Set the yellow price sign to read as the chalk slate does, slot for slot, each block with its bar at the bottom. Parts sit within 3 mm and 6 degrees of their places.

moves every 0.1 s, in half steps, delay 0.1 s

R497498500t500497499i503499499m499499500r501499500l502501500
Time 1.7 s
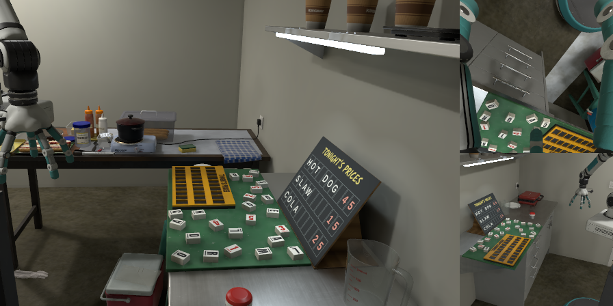C518 R384585471500600500526500597158t500410647i585472647m553573647r447573647l415472647e327459526

Rt500483490i514496492m496495501r504495501l506502501
Rt500476484i515495491m489484505r511484505l519506505
Rt500477483i515495491m489484505r511484505l519506505
Rt500486489i514495490m489484504r511484504l519506504
Ri512496491m488484502r512484502l519506502
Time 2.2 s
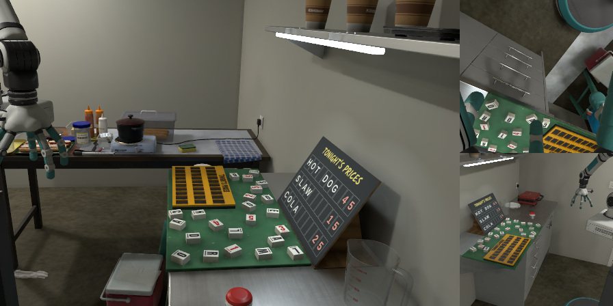C518 R384585471500600500526500597157t500385630i602467638m543558651r457558651l432478651e327459526

Rm488484501r512484501l519506501
Ri504499496m490487500r512484500l515505500
Rm493490498r512484498l511504498
Rm495493498r511484497l507502498
Rm496495498r511485496l506502498
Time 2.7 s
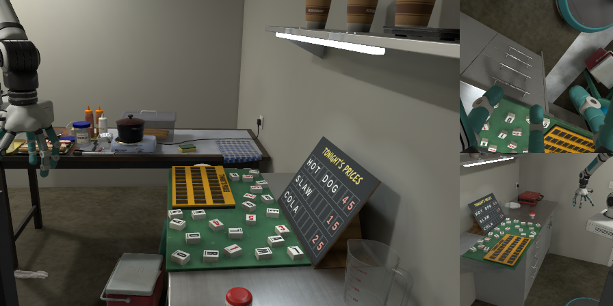C518 R384585471500600500526500597123t500381627i611464630m528538651r475535652l455485651e327459526

Rm496495498r511485495l506502498
Rm497495497r511486493l506502497
Rm497496497r510486493l505502497
Rm498497498r510486492l504501498
Rr509487491
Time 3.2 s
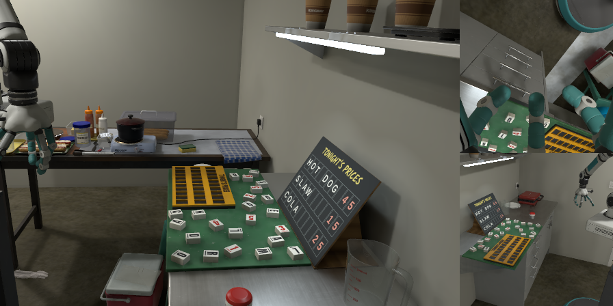C518 R384585471500600500526500597099t500381627i611464629m523531648r491513643l464488648e327459526

R497498500r509488490
Rr509488489
Rr508489488
Rr507490488
Rr507491487
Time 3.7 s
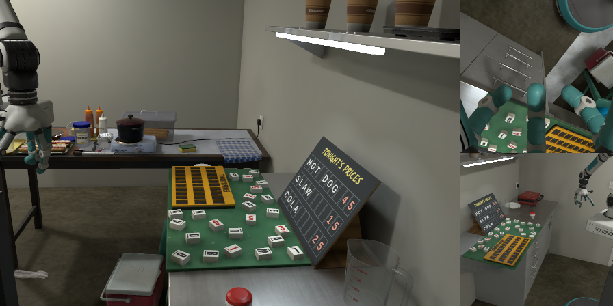C518 R384585471500600500526500597093t500381627i611464629m522530647r504494627l465488647e327458526

Rr506491486
Rr506492486 B505500504
Rr504494487 B512501510
Rr502497490 B520502517
Rr501499492 B527503522
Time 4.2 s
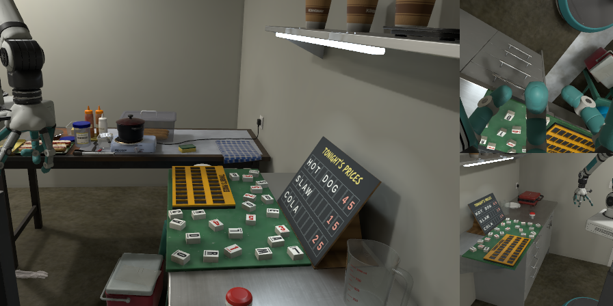C518 R388584472500600500524500597102t500381627i611464629m522530647r512483608l465488647e330458526

Rr500500494 B534504528
Rr500500494 B540504532
Rr500500494 B544505536
Rr500500494 B547505539
Rr500501495 B549506541
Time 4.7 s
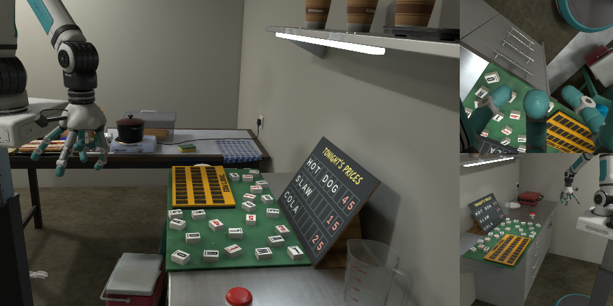C518 R418585481500600500512500599103t500381627i611464629m522530647r513483597l465488647e351458528

B550506542
Rr500500498 B550506542
B548506540
B545505537
B540504534
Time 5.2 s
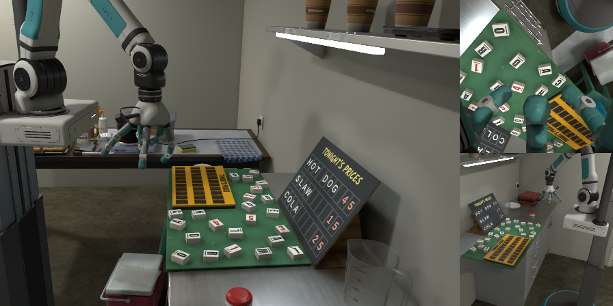C518 R454585498500600500496500600102t500381627i611464629m522530647r513483593l465488647e380459534

B535504530
B529503524
B523502519
B515501513
B507501506
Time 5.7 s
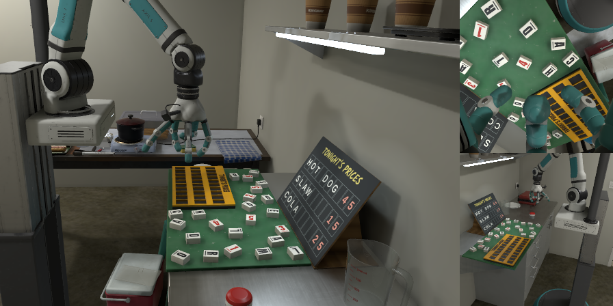C518 R475585511500600500487500599102t500381627i611464629m522530647r513483593l465488647e399458540

hold
hold
hold
hold
hold
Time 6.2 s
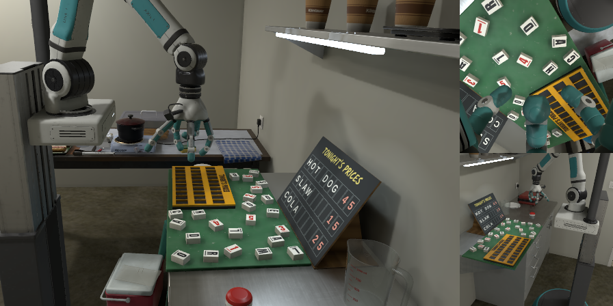C518 R475585512500600500486500599102t500381627i611464629m522530647r513483593l465488647e401458541

R499504499
R496516499e499518501
R497532500e497536500
R497544500e500544500
R499552499e506544497
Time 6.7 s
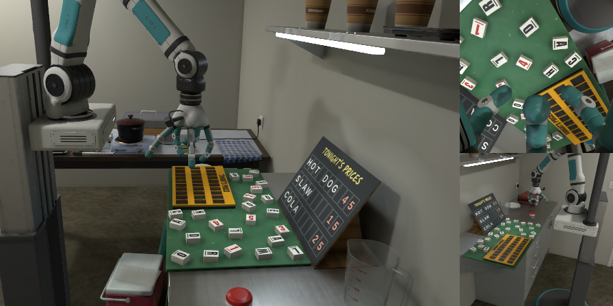C518 R475590512500600500486500599102t500381627i611464629m522530647r513483593l465488647e401462541

R499546499e504542498
R499540499e500540500
R499536499e499540501
R497538500e500542500
R497540500e500540500
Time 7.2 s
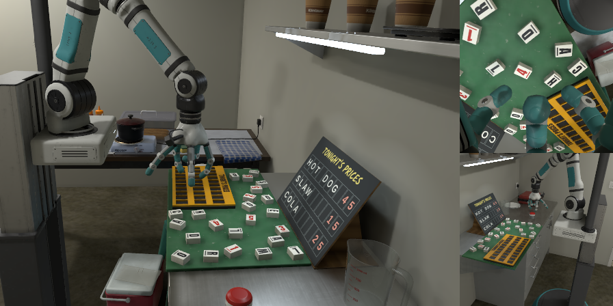C518 R475603512500600500486500599102t500381627i611464629m522530647r513483593l465488647e402474541

R499538499e500540500
R499526499e492538503
R499510499e492524503
hold
hold
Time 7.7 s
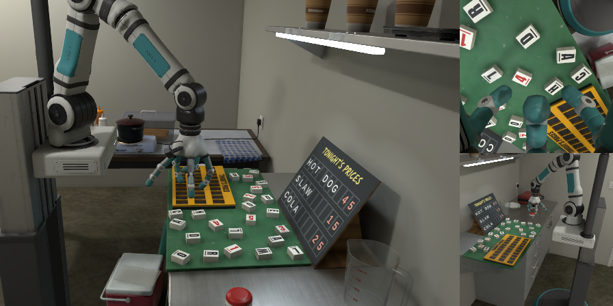C518 R475610512500600500486500599102t500381627i611464629m522530647r513483593l465488647e401484541

hold
hold
R501516517500488500500
R505536535500476500500
R509558555500462500500
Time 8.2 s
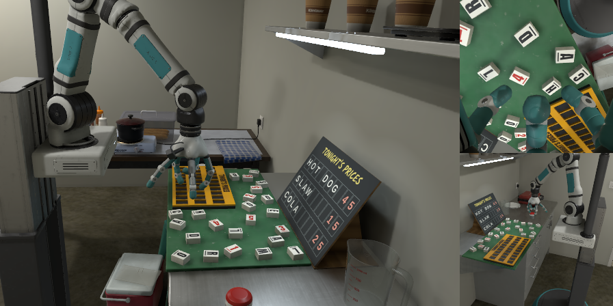C518 R476612514500600500480500598102t500381627i611464629m522530647r513483593l465488647e402484541

R512574572500448500500
R514584582501440499500
R514586584501440499500
R513582577501446499500
R511574568501452499500
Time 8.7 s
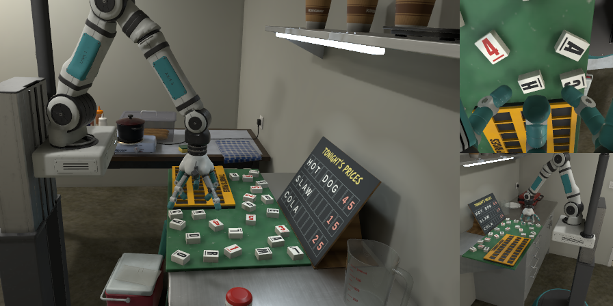C518 R479634535499600500435500576102t500381627i611464629m522530647r513483593l465488647e417489543

R507554551501462499500
R504534537501472499500
R502516518501486499500
hold
hold
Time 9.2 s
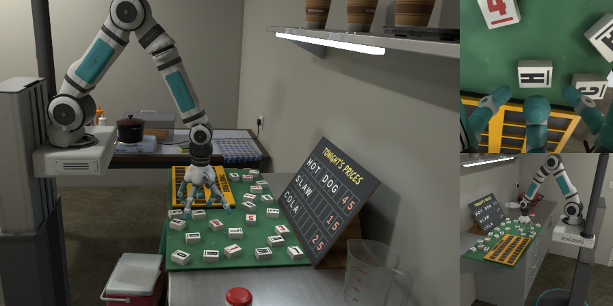C518 R481645546500600500417500556102t500381627i611464629m522530647r513483593l465488647e428495548

hold
hold
hold
R500514497500498500500
R500528497
R500530497
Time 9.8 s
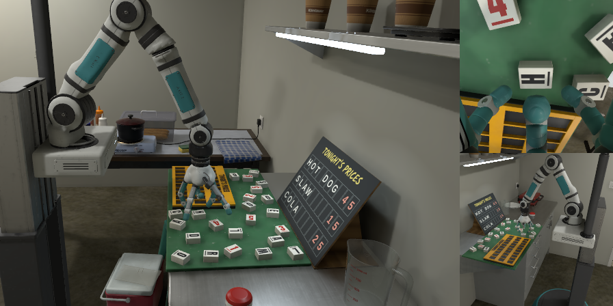C518 R481646546500600500417500556102t500381627i611464629m522530647r513483593l465488647e429496548

R499522499
hold
hold
R497500497
R499500499
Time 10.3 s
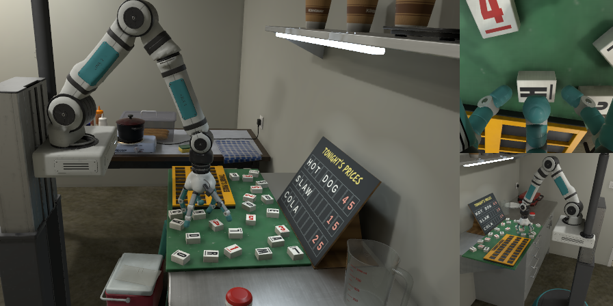C518 R481651545500600500417500556102t500381627i611464629m522530647r513483593l465488647e433499547

Rm493491500l510503500
hold
Rm495493499l508503499
hold
Rm497496498l505502498
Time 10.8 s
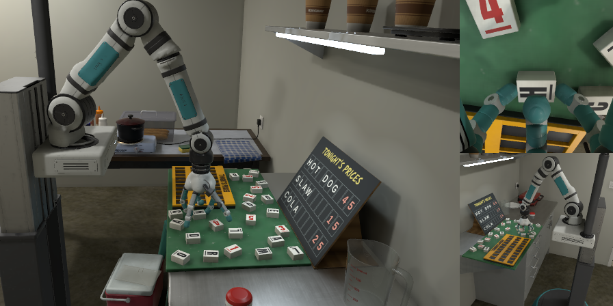C518 R482651545500600500417500556097t500381627i611464629m517523648r513483593l472490648e433499547

Rm495495498l506503498
Rm494493497l508504497
Rm492492497l509506497
Rm491492496l510507496
Rm489492495l511507495
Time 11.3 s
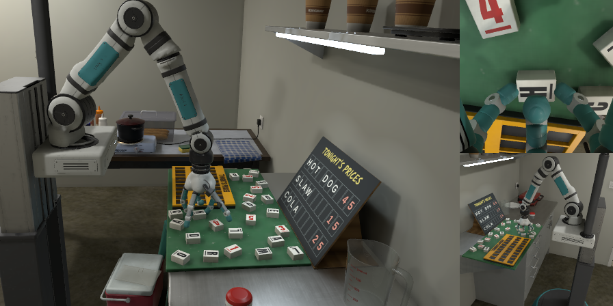C518 R481651545500600500417500556096t500381627i611464629m517522647r513483593l474491647e433499547

hold
hold
R497476497
R497456500
R499448510
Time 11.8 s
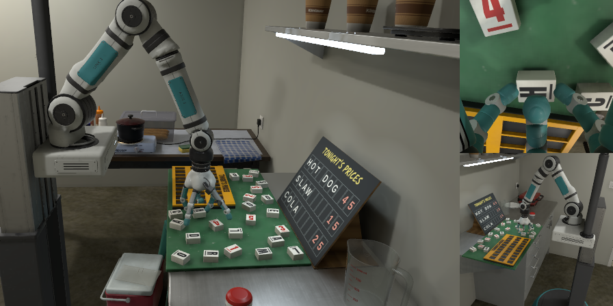C518 R481648545500600500417500556096t500381627i611464629m516522648r513483593l473491647e432498547

R501452520500502500500
R500470514
R499488504
R499498499
hold
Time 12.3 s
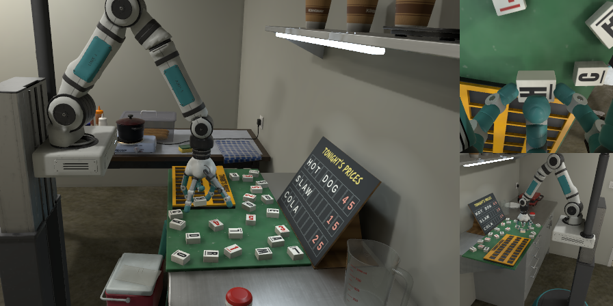C518 R482640548500600500417500556096t500381627i611464629m516522648r513483593l473491647e424493549

hold
hold
R499498521
R502498548500502500500
R503498579500504500500
R503500602500506500500
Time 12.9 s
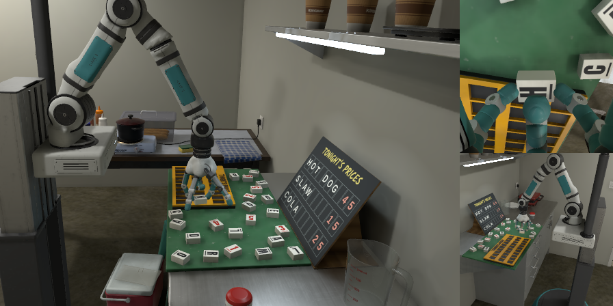C518 R482640553500600500418500557096t500381627i611464629m516522648r513483593l473491647e425493551

R504500616500508500500
R504498624501508499500
R506496626501506499500
R504498624503508500500
R506498626503508500500
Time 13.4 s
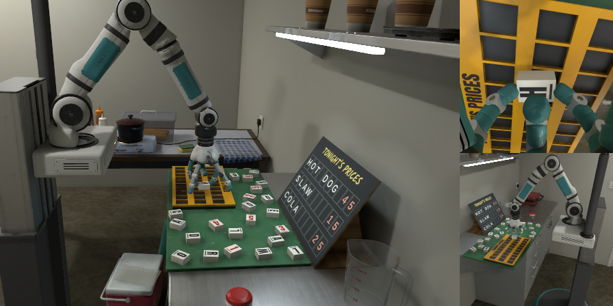C518 R483640586500600499422501562096t500381627i611464629m516522648r513483593l473491647e426495566

R507498624501506501500
R507498624500506500500
R504498624501508499500
R504498624503508500500
R507498621503508500500
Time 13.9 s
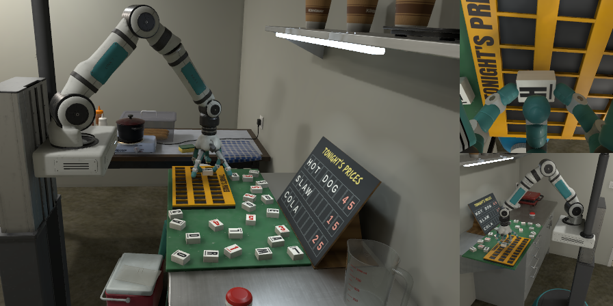C518 R484640621500600499426501568096t500381627i611464629m516522648r513483593l473491647e427502582

R507500610503506500500
R503504593503504500500
R501506566501504499500
R500508541501504499500
R502504518
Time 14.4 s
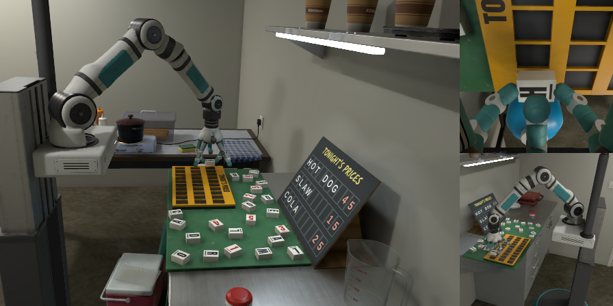C518 R485641649500600499430501572096t500381627i611464629m516522648r513483593l473491647e429512596

hold
R499496499
hold
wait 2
R498498496
R498496496
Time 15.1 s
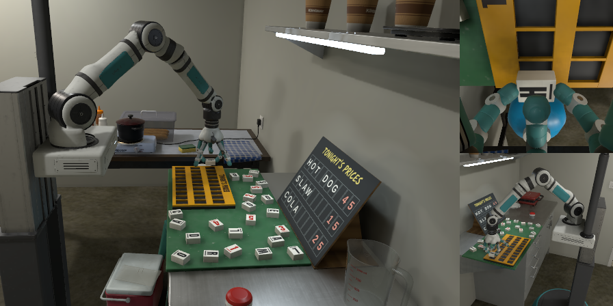C518 R486642652500600500431500572096t500381627i611464629m516522648r513483593l473491647e429513597

hold
hold
hold
R498508496
R498520496
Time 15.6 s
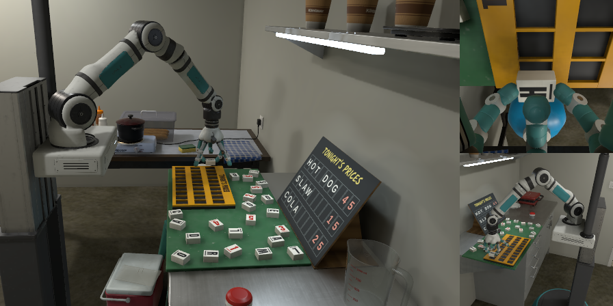C518 R486642652500600500431500572096t500381627i611464629m516522648r513483593l473491647e429513597

R498522496
R499516499
R499512499
R497510497
hold
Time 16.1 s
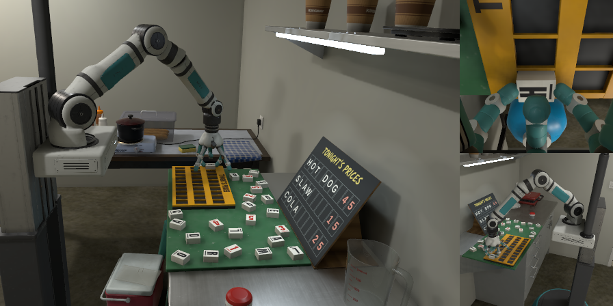C518 R486648652500600500431500572096t500381627i611464629m516522647r513483593l473491647e431516599

hold
Rm499498499l503501499
R499498499m498498498l504502498
Rm505507499l495499499
Rl492499499
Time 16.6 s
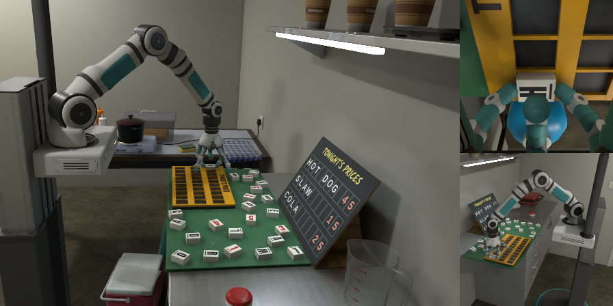C518 R486648651500600500431500572097t500381627i611464629m517523647r513483593l473490647e431516599

Rm504507498l492499498
Rm503505500l494498500
Rm501502501l498499501
Rm500500501
Rl501500500
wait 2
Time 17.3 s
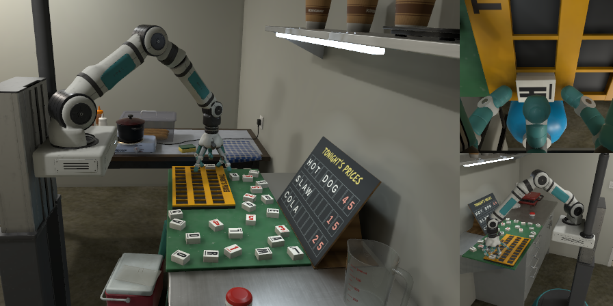C518 R486648652500600500431500572102t500381627i611464629m522530647r513483593l466489647e431516599

hold
R497476497
R498458496
R505462488500504500500
R515480475500512500500
R532492456500524500500
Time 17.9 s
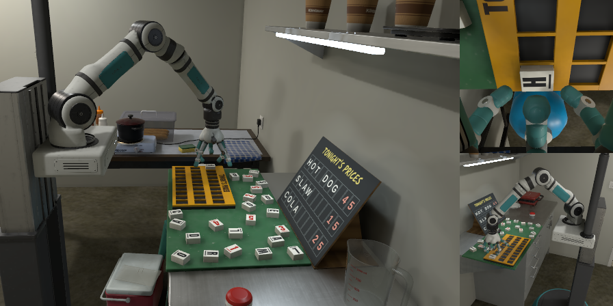C518 R487642650500600500433500574102t500381627i611464629m521530647r513483593l466489647e430513597

R549498433500536500500
R563498412500548500500
R574498397500556500500
R578498393500558500500
R578498393500558500500
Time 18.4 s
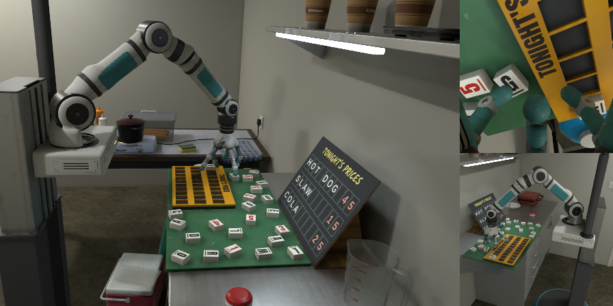C518 R504642629500600500469500595102t500381627i611464629m521530647r513483593l466489647e437513588

R578498393500558500500
R581498393499558499500
R580498391499558499500
R577498394499558499500
R569500406500552500500
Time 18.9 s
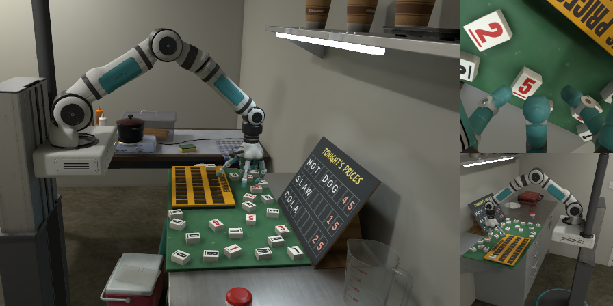C518 R527642600500600500524500597102t500381627i611464629m521530647r513483593l466489647e448518574

R559504419500544500500
R542512441499532499500
R526516461499520499500
R512510481500510497500
hold
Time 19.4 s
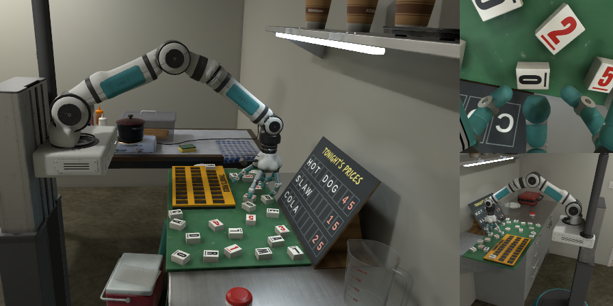C518 R540645583499600500554500584102t500381627i611464629m521530647r513483593l466489647e456526566

hold
R499498499500500500500
hold
R497508497
R497522497
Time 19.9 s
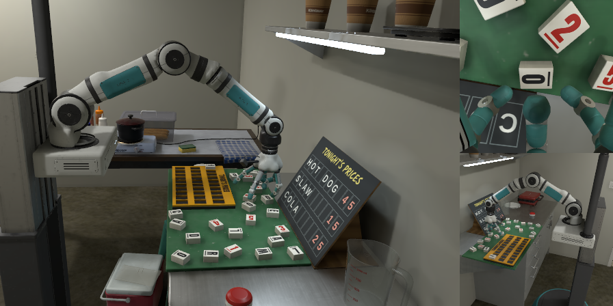C518 R540645583500600500555500584102t500381627i611464629m521530647r513483593l466489647e456527565

R499528499
R500524500
R499516499
R497506497
hold
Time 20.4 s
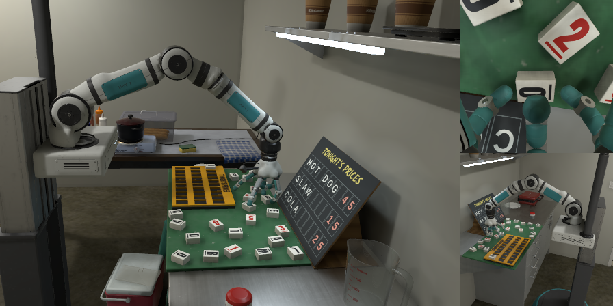C518 R540651583500600500555500584102t500381627i611464629m521530647r513483593l466489647e458530566

R497498497
hold
Rm494492500l509503500
hold
Rm495493500
hold
Rm497496499l505502499
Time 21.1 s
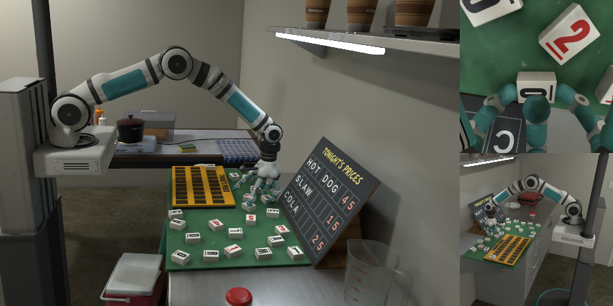C518 R540651583500600500555500584097t500381627i611464629m517524647r513483593l472491647e458530566

Rm496494498l507503499
Rm494492497l509503498
Rm493491496l510504497
Rm491491495l511505495
Rm489491494l511506494
hold
